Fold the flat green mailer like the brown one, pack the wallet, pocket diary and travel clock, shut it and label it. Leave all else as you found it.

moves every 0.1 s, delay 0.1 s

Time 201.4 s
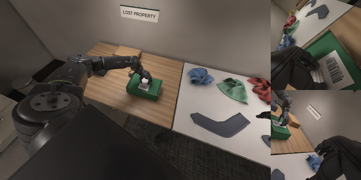C556 R614592272490593536475463589068t512499605i518580605m503579605r489580602l477581589e610549165 L516647367500600500402500519036t513485604i517436605m503436605r489436602l477434592e437577334 E535555

L487501468
L491508479
L496509490
hold
hold
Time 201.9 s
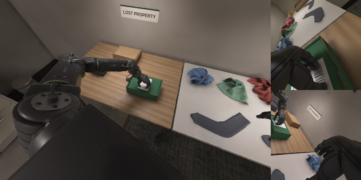C555 R614592272490593536475462589068t512499605i518580605m503579605r489580602l477581589e610549165 L513648359500600501402500519037t513485604i518436605m504436605r489436602l477434592e431575332 E535555

L498503499m500499500
L498494499
L498482498m499499501
L498465495
L496454491
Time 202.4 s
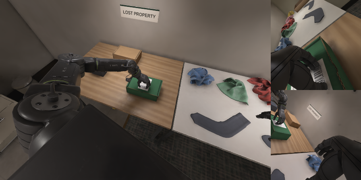C556 R614592272490593536475463589068t512499605i518580605m503579605r489580602l477581589e610549165 L513646358500600500402500519037t513485604i517436605m503436605r489436602l477434592e430574332 E535555

L496462492m500501500
L497477494
hold
hold
hold
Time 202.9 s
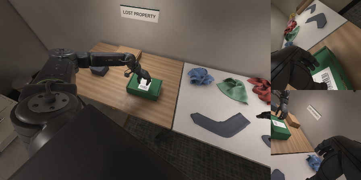C555 R614592272490593536475462589068t512499605i518580605m503579605r489580602l477581589e610549165 L512634356500600500402500519036t513485604i518436605m503436606r489436602l477434592e426569332 E535555

hold
L490477499499496494500
L480456498498492489500
L473438498498488484500
L469432497498487482500
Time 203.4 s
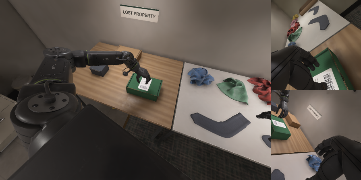C556 R614592272490593536475462589068t512499605i518580605m503579605r489580602l477581589e609549164 L510629355504600499401505516036t513485604i518436605m503437606r489436602l477434592e421566330 E535555

L469429497499487481500
L470430498499487481500
L472435498500488483500
L476443498500489485500
L483461498500493490500
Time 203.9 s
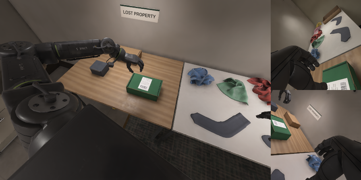C556 R614592272490593536475462589068t512499605i518580605m503579605r489580602l477581589e610549165 L499602355529596501404529498036t513485604i518436605m503437606r489436602l477434592e402554318 E535555

L491478498500496494500
L496491499
hold
hold
hold
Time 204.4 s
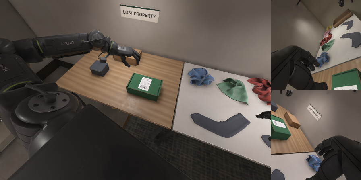C556 R614592272490593536475463589068t512499605i518580605m503579605r489580602l477581589e610549165 L495592355537593504408537492036t513485604i518436605m503437606r489436602l477434592e397549312 E535555

hold
hold
hold
hold
hold
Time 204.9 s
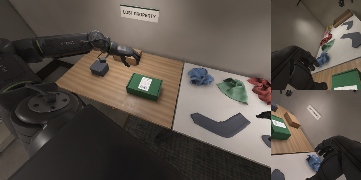C556 R614592272490593536475463589068t512499605i518580605m503579605r489580602l477581589e610549165 L495592355537593503408537492036t513485604i518436605m503437606r489436602l477434592e397549312 E535555

hold
hold
hold
hold
hold
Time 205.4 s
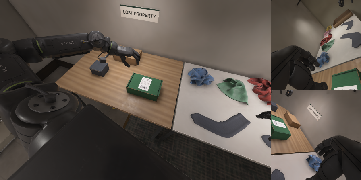C556 R614592272490593536475463589068t512499605i518580605m503579605r489580602l477581589e610549165 L495592355537593503408537492036t513485604i518436605m503437606r489436602l477434592e397549312 E535555

done
